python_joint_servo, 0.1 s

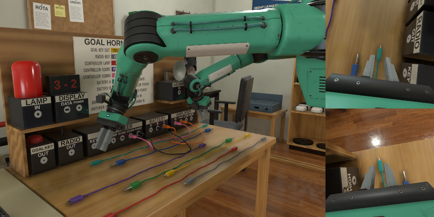R joints 87 19 -113 76 -103 92 -29, 658 -196 58, -1 -50 -86, -100 2 0, 23. L joints 89 41 -117 77 -110 82 -49, 673 436 58, 0 51 -86, 100 -2 -1, 23. Torso joints 660. Base. Camera -57 955 359, 64 -74 -19, -76 -65 0
right.servo_j([1.513, 0.334, -1.968, 1.322, -1.792, 1.608, -0.509])
right.gripper.move(0.023)
left.servo_j([1.553, 0.716, -2.036, 1.337, -1.914, 1.440, -0.857])
left.gripper.move(0.023)
torso.move(0.660)
base.move(0.000, 0.000, 0.000)

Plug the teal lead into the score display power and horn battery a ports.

right.servo_j([1.499, 0.337, -1.978, 1.318, -1.809, 1.587, -0.521])
left.servo_j([1.533, 0.719, -2.040, 1.315, -1.923, 1.414, -0.868])
